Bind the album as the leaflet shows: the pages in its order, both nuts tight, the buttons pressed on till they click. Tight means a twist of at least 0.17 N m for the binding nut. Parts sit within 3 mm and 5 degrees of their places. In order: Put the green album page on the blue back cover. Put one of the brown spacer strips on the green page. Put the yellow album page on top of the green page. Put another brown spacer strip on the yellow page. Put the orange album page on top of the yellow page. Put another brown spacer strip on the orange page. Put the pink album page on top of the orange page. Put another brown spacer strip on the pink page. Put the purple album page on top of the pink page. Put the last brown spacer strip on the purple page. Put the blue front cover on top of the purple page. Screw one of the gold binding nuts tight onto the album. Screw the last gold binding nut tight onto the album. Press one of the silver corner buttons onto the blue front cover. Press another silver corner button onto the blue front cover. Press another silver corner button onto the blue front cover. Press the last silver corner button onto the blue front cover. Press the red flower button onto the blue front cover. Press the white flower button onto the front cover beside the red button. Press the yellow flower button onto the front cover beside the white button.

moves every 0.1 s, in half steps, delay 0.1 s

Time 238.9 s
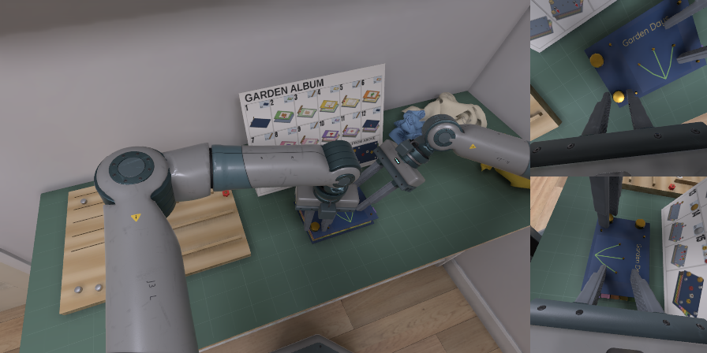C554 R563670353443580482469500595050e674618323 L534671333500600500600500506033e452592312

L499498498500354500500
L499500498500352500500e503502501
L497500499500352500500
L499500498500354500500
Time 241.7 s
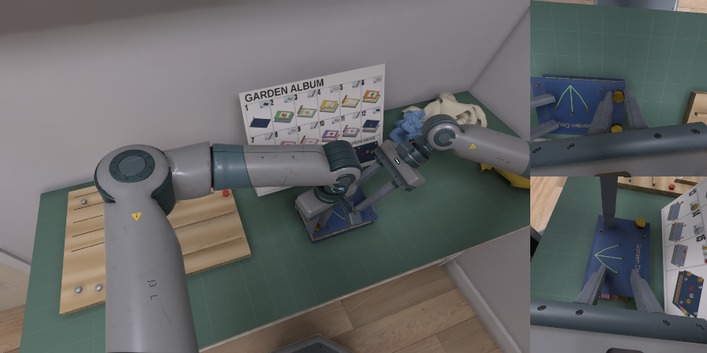C554 R563670353443580482469500595050e674617323 L534671333500600500409500459023e453591313

L499500498500646500500
L499500498500646500500e500500500
L499500498500648500500
L499500498500648500500
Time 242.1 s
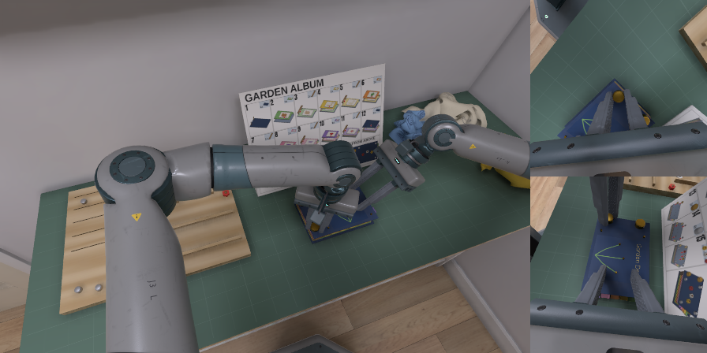C554 R563670353443580482469500595050e674618323 L534671333500600500408500540023e453591313

L499500498500648500500
L499500498500646500500e503502501
L499500498500646500500
L499500498500646500500
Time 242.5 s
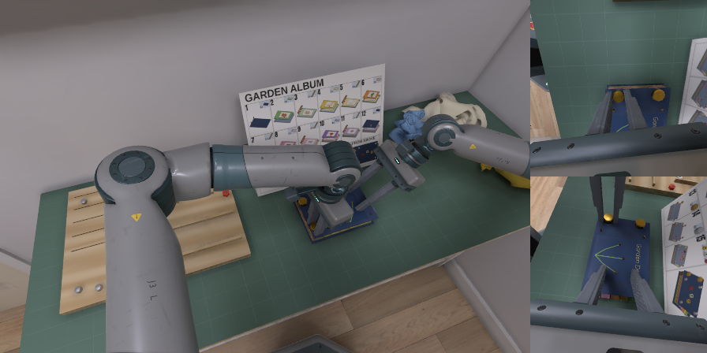C554 R563670353443580482469500595050e674618323 L534671333500600500468500595023e453591313

L499500498500646500500
L499500498500646500500e500502500
L499500498500646500500
L499500498500646500500
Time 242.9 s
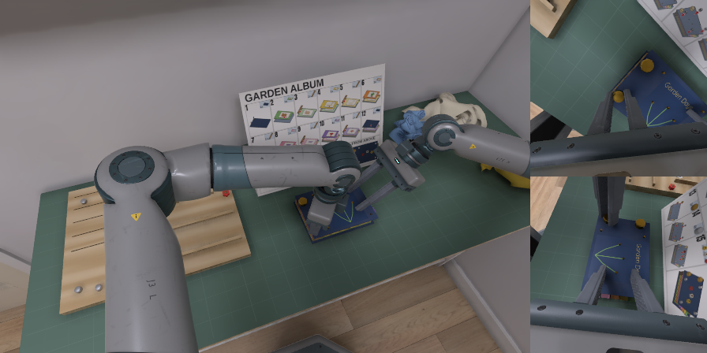C554 R563670353443580482469500595050e674617323 L534671333500600500548500588023e453592313

L499500498500646500500
L499500498500646500500e500498500
L499500498500648500500
L499500498500648500500
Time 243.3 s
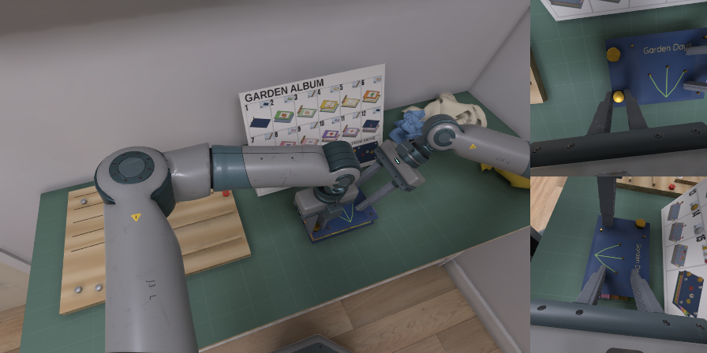C554 R563670353443580482469500595050e674617323 L534671333500600500597500525023e453592312

L499500498500646500500
L499500498500646500500
L499500498500646500500e500498500
L499500498500626500500
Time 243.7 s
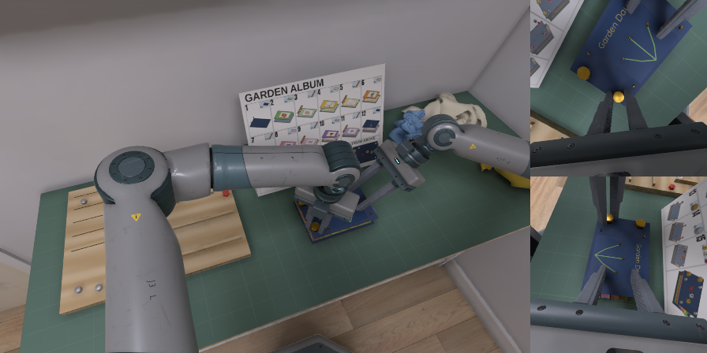C554 R563670353443580482469500595050e674617323 L534671333500600500584500445023e453592312

L499500498500582500500
L499500498500540500500
hold
hold
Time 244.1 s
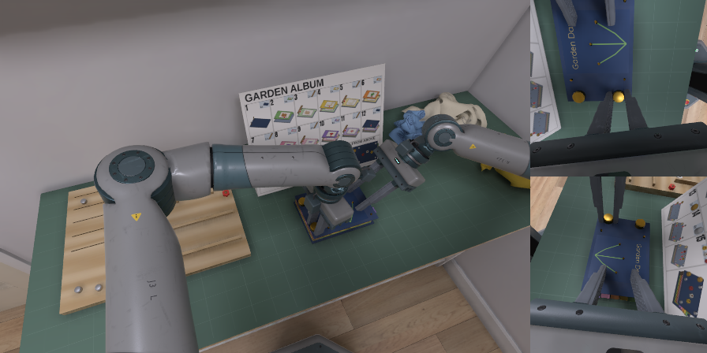C554 R563670353443580482469500595050e674618323 L534671333500600500542500409023e453591312

hold
L499500498500454500514
L499500498500410500510
L499500498500372500500
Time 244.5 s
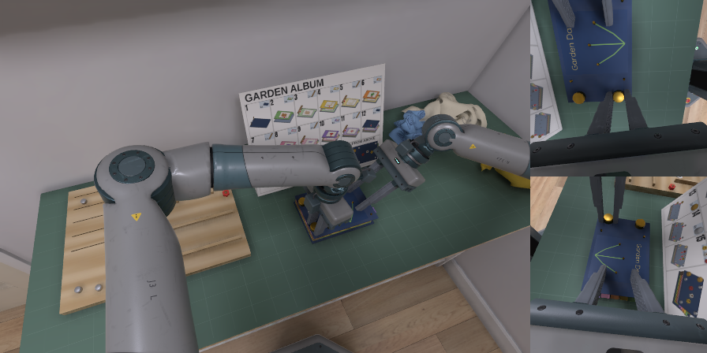C554 R563670353443580482469500595050e674618323 L534671333500600500544500410035e453591313

L497498499500360500500e500500500
L497498499500356500500
L497498499500356500500
L499498498500356500500
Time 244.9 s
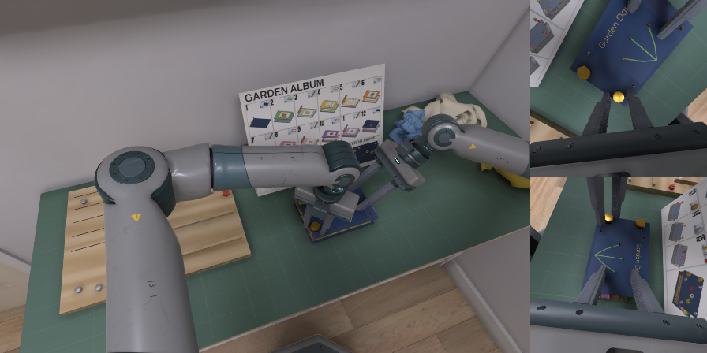C554 R563670353443580482469500595050e674617323 L534672333500600500593500464033e453591312

L499498498500356500500e500498500
L499498498500354500500
L499498498500354500500
L499500498500354500500
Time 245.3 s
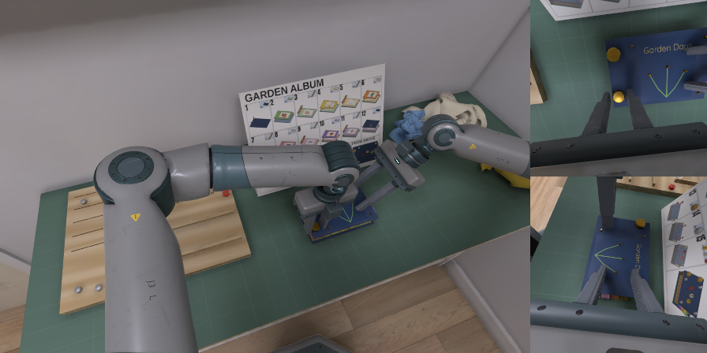C554 R563670353443580482469500595050e674617323 L534671333500600500590500544033e452591312

L499500498500356500500e500500500
L499500498500356500500
L499498498498356501500
L499498498498356501500
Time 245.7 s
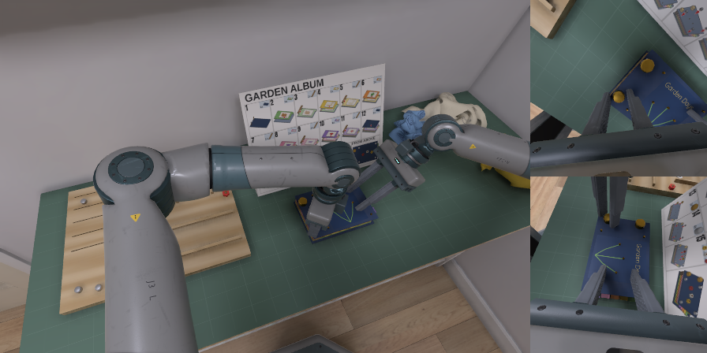C554 R563670353443580482469500595050e674618323 L534672333500600500529500596033e452591312

L499498498498354501500e503498501
L499498498500354500500
L499498498500354500500
L499500498500356500500
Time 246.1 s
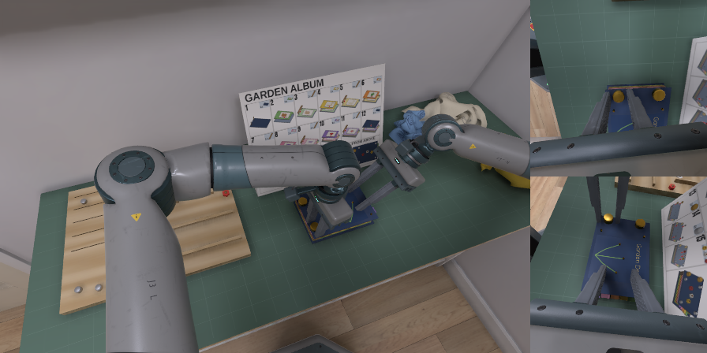C554 R563670353443580482469500595050e674617323 L534671333500600500450500586033e453591312

L497500499500356500500e500502500
L497500499500356500500
L499498498500362500500
L499498498500400500500
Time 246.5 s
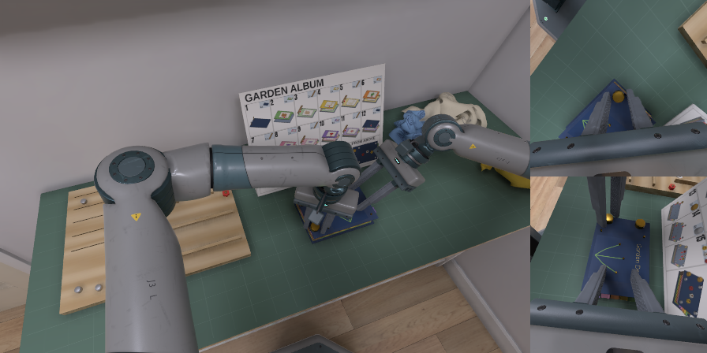C554 R563670353443580482469500595050e674617323 L534672333500600500403500523033e453591312

L499498498500452500479
L499498498500520500500e500496500
L499498498500574500500
L499500498500608500500
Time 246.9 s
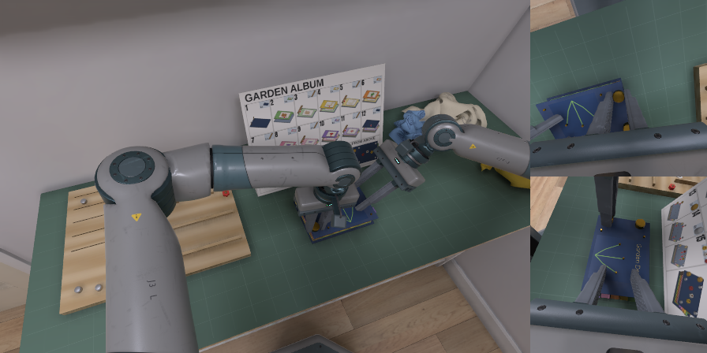C554 R563670353443580482469500595050e674617323 L534671333500600500401500484024e453592313

L499500498500622500500
L499500498500626500500
L499500498500628500500e500498500
L499500498500628500500
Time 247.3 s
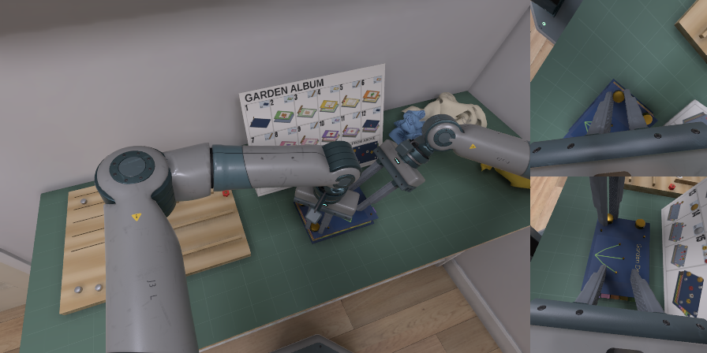C554 R563670353443580482469500595050e674617323 L534672333500600500411500546023e453592313

L499500498500628500500
L499500498500626500500
L499500498500620500500
L499500498500586500500
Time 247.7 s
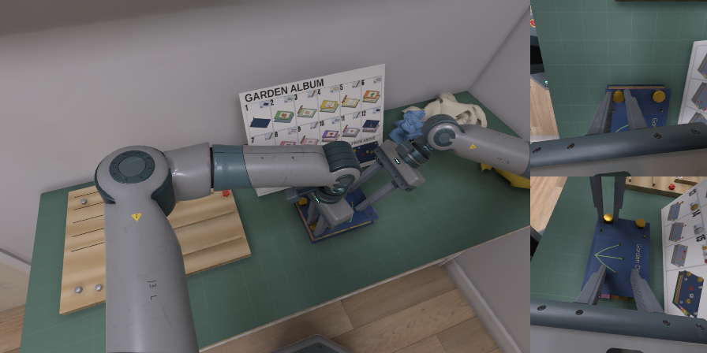C554 R563670353443580482469500595050e674618323 L534672333500600500464500593023e453591313

L499500498500548500500
hold
hold
hold
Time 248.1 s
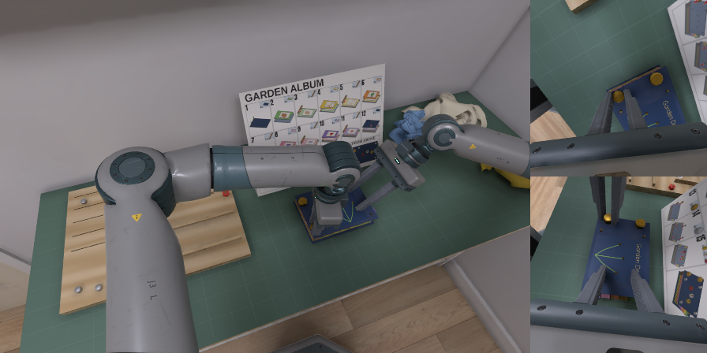C554 R563670353443580482469500595050e674618323 L534672333500600500501500600023e453592313

hold
L499500498500518500500e500494500
L499500498500536500500
L499500498500550500500
L499500498500554500500
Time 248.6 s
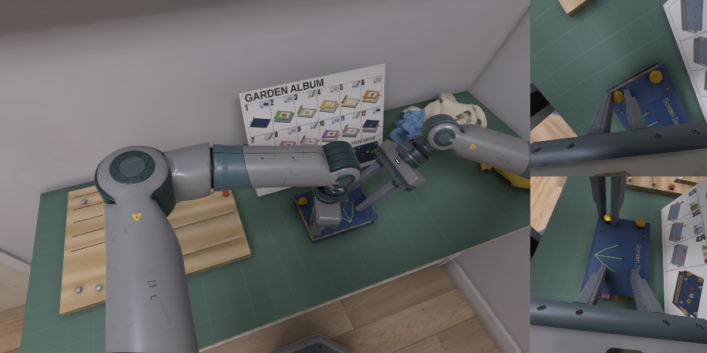C554 R563670353443580482469500595050e674618323 L534672333500600500509500600023e453591313

L499500498500554500500
L499500498500554500500
L499500498500554500500
L499500498500556500500
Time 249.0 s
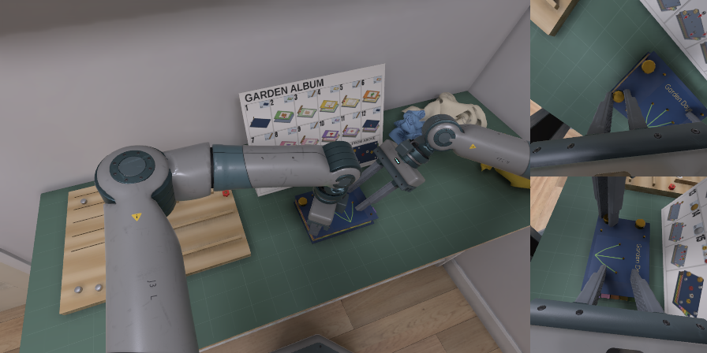C554 R563670353443580482469500595050e674618323 L534672333500600500539500592023e453591313

L499500498500556500500
L499500498500556500500
L499500498500556500500
L499498498500554500500e500494500
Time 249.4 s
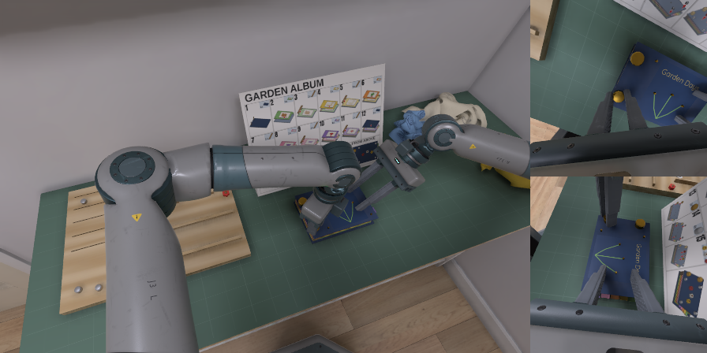C554 R563670353443580482469500595050e674618323 L534672333500600500565500576023e453592313

L499498498500554500500
L499498498500556500500
L499498498500556500500
L499498498500556500500
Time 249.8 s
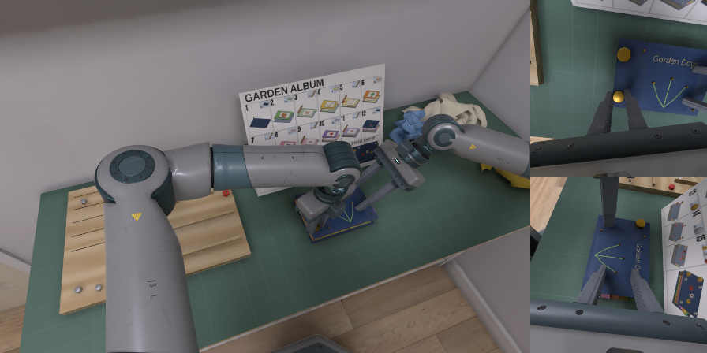C554 R563670353443580482469500595050e674617323 L534672333500600500585500552023e453591313

L499498498500556500500
L499498498500554500500
L499498498500544500500
L499498498500532500500
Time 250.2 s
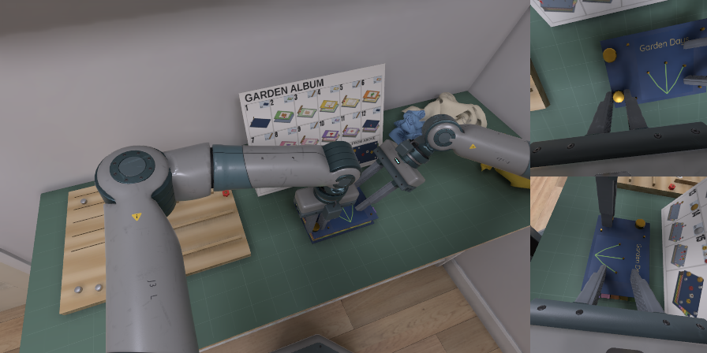C554 R563671353443580482469500595050e674617323 L534672333500600500597500523023e453591313

L499498498500524500500
L499498498500520500500
L499498498500520500500
L499498498500518500500
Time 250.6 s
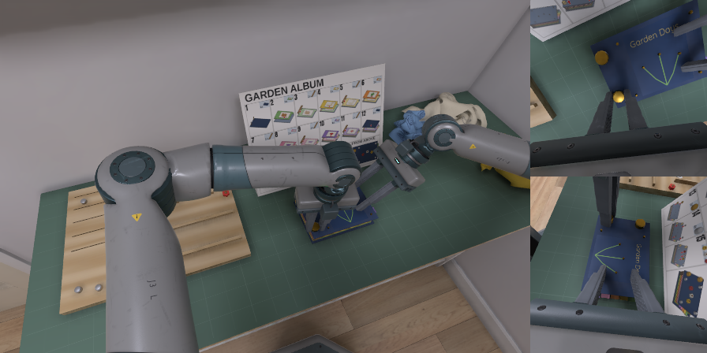C554 R563671353443580482469500595050e674617323 L534672333500600500600500507023e453592313

L499498498500520500500
L499498498500520500500
L499498498500520500500
L499498498500520500500
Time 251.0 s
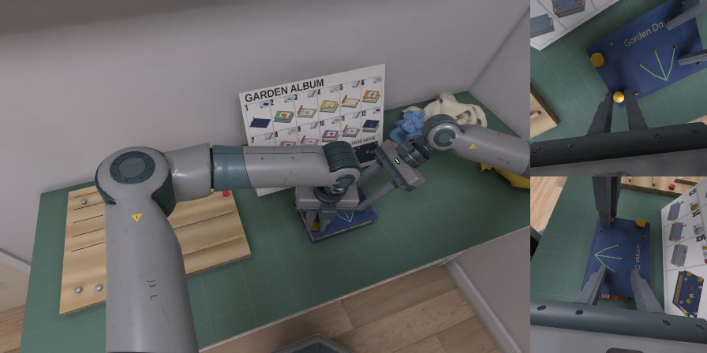C554 R563671353443580482469500595050e674617323 L534672333500600500600500496023e453592313

L499498498500518500500
L499498498500518500500
L499498498500520500500e500494500
L499498498500520500500
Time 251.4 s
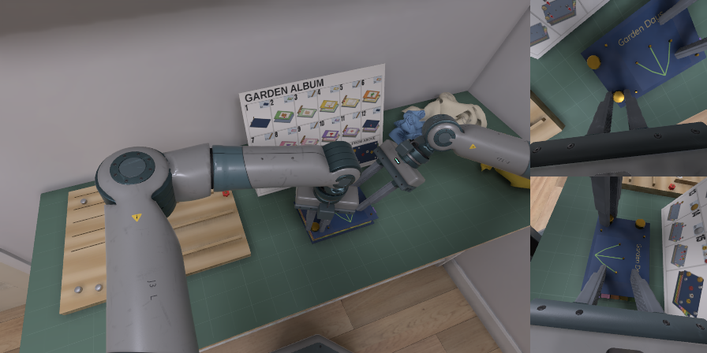C554 R563671353443580482469500595050e674617323 L534672333500600500599500486023e453592313

L499498498500520500500
L499498498500520500500
L499498498500520500500
L499498498500522500500
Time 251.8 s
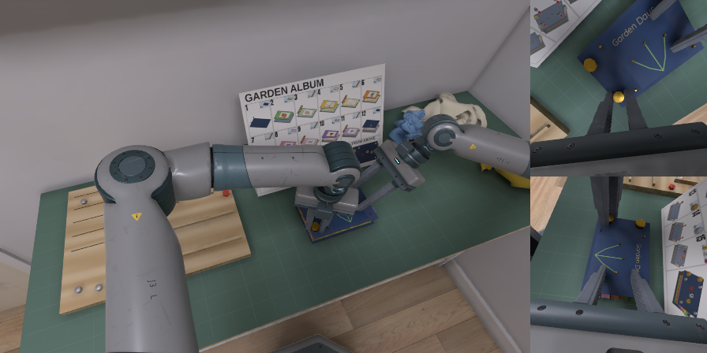C554 R563671353443580482469500595050e674617323 L534672333500600500597500476023e453591313

L499498498500532500500
L499498498500542500500
L499498498500552500500
L499498498500552500500
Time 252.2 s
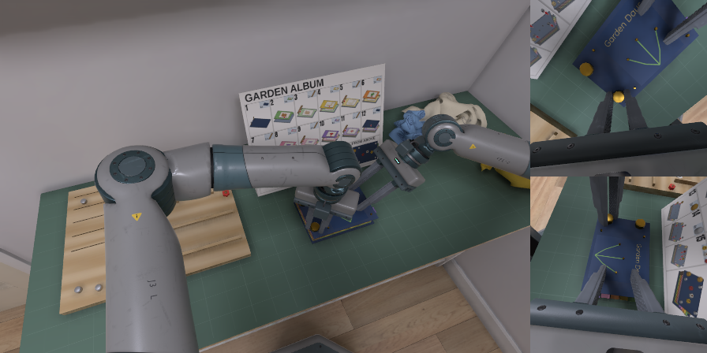C554 R563671353443580482469500595050e674617323 L534672333500600500592500461023e453591313

L499498498500544500500
R499498498500500500500 L499498498500494500500
hold
hold
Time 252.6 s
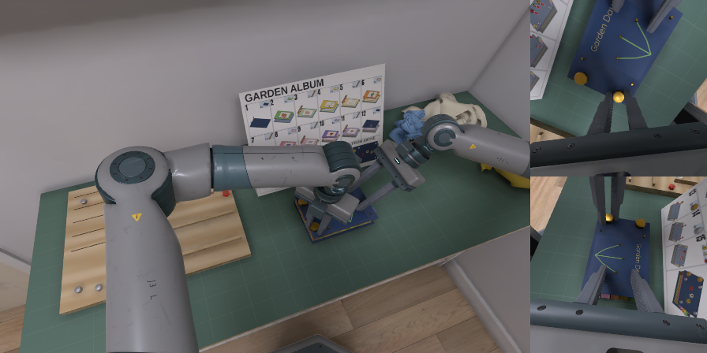C554 R563670353443580482469500595050e674617323 L534672333500600500581500442023e453592313

hold
hold
R501474497 L499498498500496500515
R511450500501500497500 L497494499500498500510
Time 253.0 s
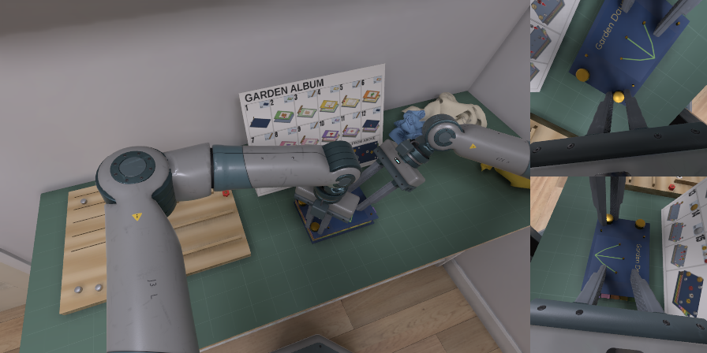C554 R563670353443580482469500595050e674617323 L534672333500600500586500449023e453592313

R551438503503500492500 L490474497500496500500
R594444508506500483500 L476456494502494499500
R631454510508500477500 L434458492502486499500
R647460512509500475500 L392474489500476500500e401482458
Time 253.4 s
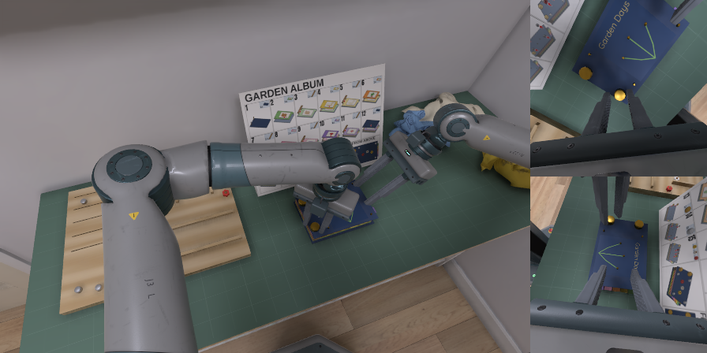C554 R569663354446583483470500595050e678613321 L533669333500600500587500451033e451590312

R652464513509500473500 L355490487500470500500e375492440
R650462513509498473500 L341498486500466500500e368496428
R650464515506498472500 L337502486500466500504e368500417
R650464513507500474500 L339502485498466501500e376498412
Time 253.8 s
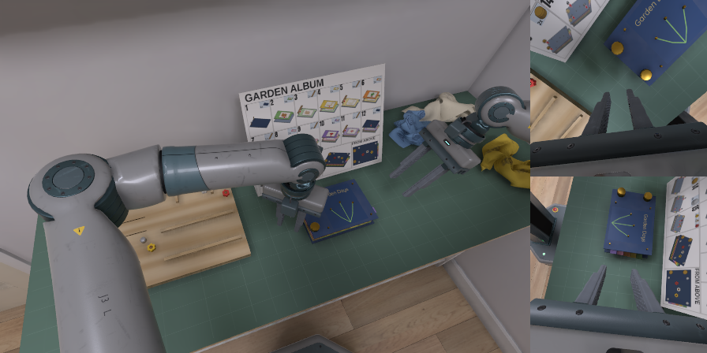C554 R593657356458590488470499595050e687604312 L513666332500600501593500465033e433588303

R637466514507500475500 L339502485498466501497
R618470509506500478500 L339500485498466501500
R585478507504500483500 L339500485501464502500
R555486504502500488500 L339502485501464502500
